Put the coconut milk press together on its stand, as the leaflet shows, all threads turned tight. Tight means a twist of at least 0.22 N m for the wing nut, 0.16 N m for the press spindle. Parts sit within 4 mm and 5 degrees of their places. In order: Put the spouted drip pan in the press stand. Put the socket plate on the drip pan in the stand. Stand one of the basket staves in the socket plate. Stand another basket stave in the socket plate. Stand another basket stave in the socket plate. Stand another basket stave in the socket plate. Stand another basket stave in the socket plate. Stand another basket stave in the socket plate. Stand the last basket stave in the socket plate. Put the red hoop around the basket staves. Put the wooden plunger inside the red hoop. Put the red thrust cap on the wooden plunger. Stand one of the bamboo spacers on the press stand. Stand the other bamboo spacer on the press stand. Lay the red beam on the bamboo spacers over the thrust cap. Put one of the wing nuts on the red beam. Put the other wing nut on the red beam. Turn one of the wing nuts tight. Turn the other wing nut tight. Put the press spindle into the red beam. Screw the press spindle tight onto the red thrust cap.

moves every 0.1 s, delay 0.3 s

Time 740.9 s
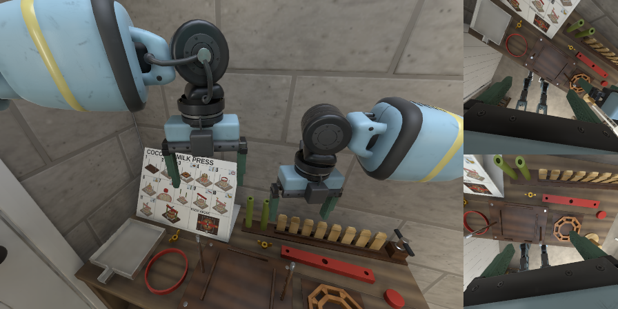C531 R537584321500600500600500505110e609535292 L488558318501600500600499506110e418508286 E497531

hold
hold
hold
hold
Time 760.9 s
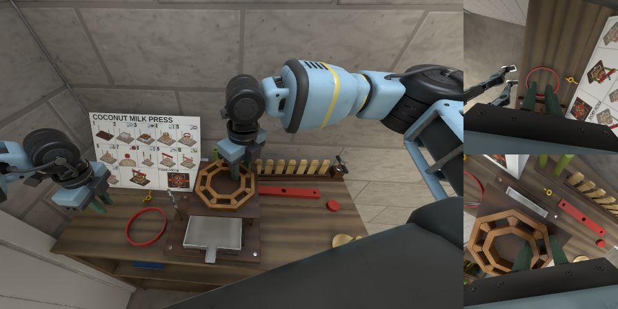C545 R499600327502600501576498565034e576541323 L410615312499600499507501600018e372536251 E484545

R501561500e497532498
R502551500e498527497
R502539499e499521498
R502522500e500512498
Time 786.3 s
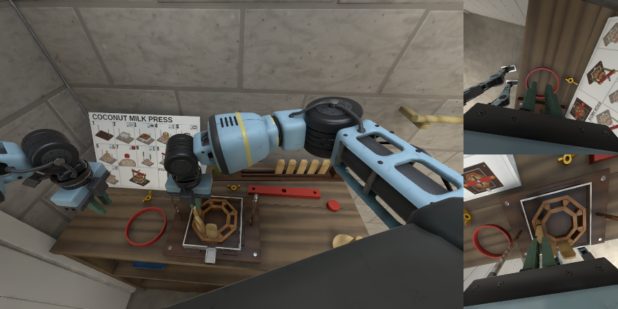C545 R472623318500600500600500492007e548553323 L410615312499600499507501600018e372536251 E484545

R501506500
R500505500
R500505500
R500505500
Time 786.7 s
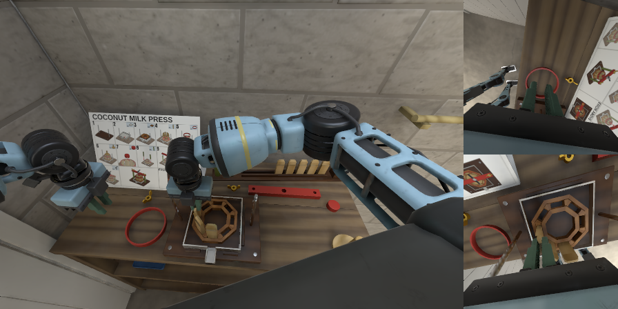C545 R472625318500600499600500492007e548555323 L410615312499600499507501600018e372536251 E484545

R500504500
hold
hold
R500501500500500500515
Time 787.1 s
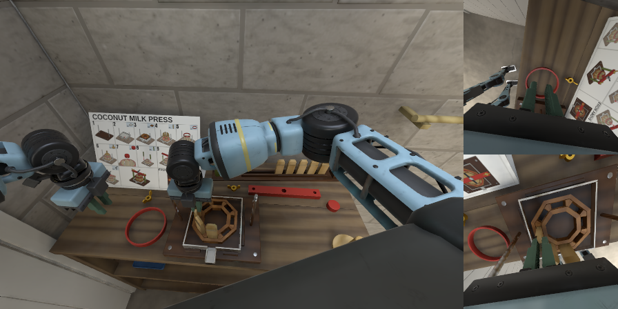C545 R472627319500600500600500492007e547556323 L410615312499600499507501600018e372536251 E484545

hold
hold
hold
R500496500
R500489500
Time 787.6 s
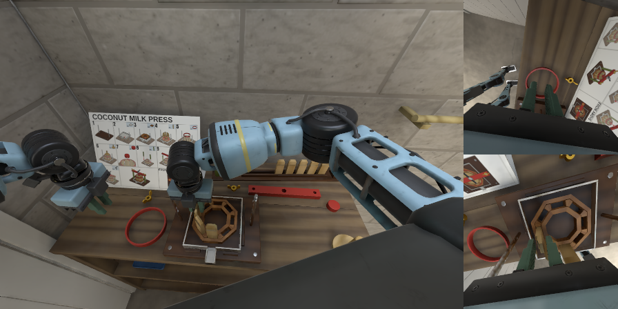C545 R472627319500600500600500492022e547556323 L410615312499600499507501600018e372536251 E484545

R502484501500499500500
R506482504500497500500
R516485512500490500504
R531492522500481500500e531490504
R543498530500475500500e541492503
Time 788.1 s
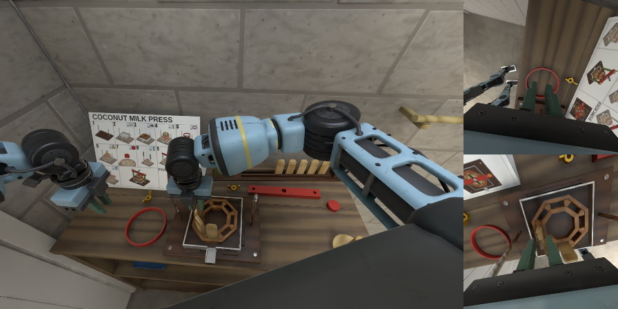C545 R473621319500600500600500494022e549553323 L410615312499600499507501600018e372536251 E484545

R548501533500471500500e545496501
R550503535500469500500e545498498
R549503535500469500500e542498495
R549501536500469500500e539497493
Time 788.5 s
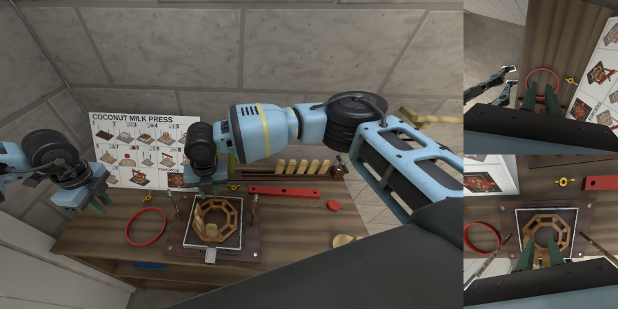C545 R490619331500600500596500529026e566550325 L410615312499600499507501600018e372536251 E484545

R549503535500469500500e535499493
R550503535500469500500e532500492
R549502535500469500500e529500491
R550501536501469500500e525499491
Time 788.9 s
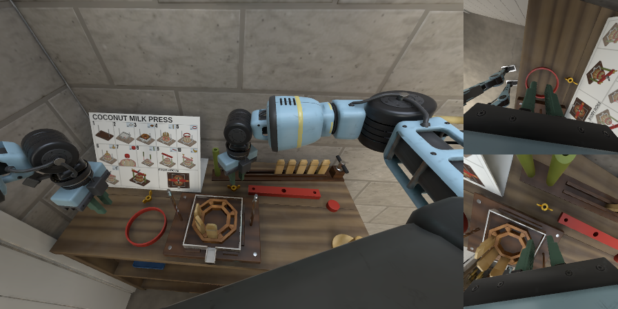C545 R508620345500600499576500565026e583549322 L410615312499600499507501600018e372536251 E484545

R550503536501469499500e521501492
R548503535501470499500e516501493
R547505533501471500500e512503495
R536508526501477500500
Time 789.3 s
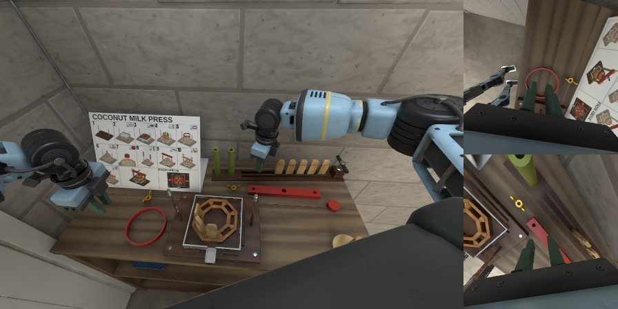C545 R530621360500600499539501592026e594549318 L410615312499600499507501600018e372536251 E484545

R520516515500486500500
R507516506
R501508501
R500502500501500499500
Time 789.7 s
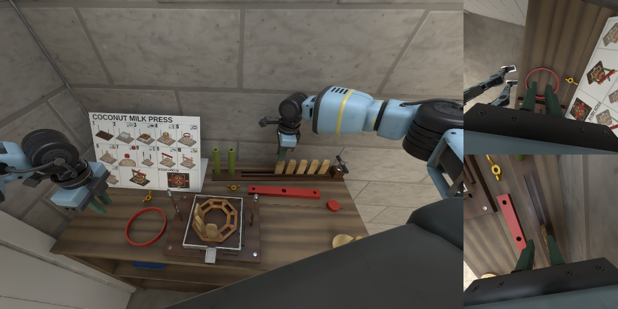C545 R548625373500600500503500600026e597552317 L410615312499600499507501600018e371536251 E484545

hold
hold
R499506500500499500500
R499512499
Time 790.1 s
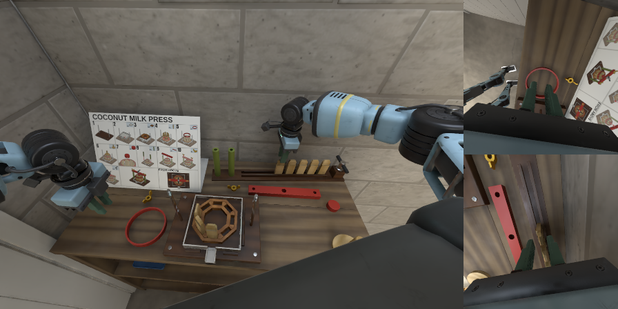C545 R549628374501600500501500600026e597553317 L410615312499600499507501600018e372536251 E484545

R500515499
R500514500
R500509500
hold
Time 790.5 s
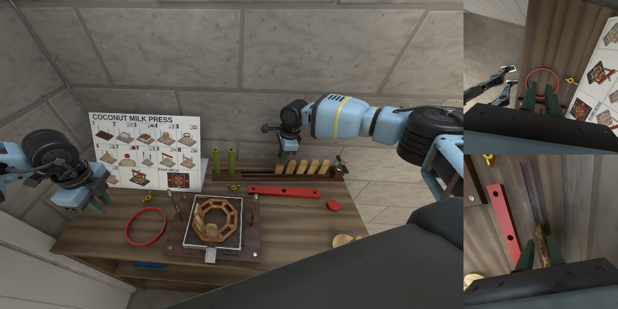C545 R549631374501600500500500600026e597555317 L410615312499600499507501600018e372536251 E484545

hold
R500500500500500500474
hold
hold
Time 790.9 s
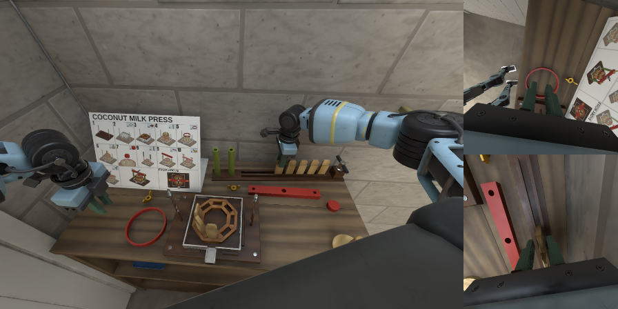C545 R549634374501600500500500600026e596556317 L410615312499600499507501600018e372536251 E484545

hold
hold
hold
R500493500
